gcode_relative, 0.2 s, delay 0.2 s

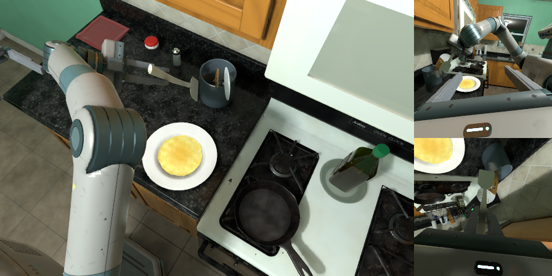R 681 -13 324, 61 -67 -43, 78 41 46, 23. L 452 301 337, 7 -100 -7, -96 -8 25, 128. Camera 296 -373 930, 41 23 -88, 51 -86 2

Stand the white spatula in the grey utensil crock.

T1 G91 G1 X9.2 Y3.5 Z6.3 A-2.2 B1.0 C3.5 S0.4
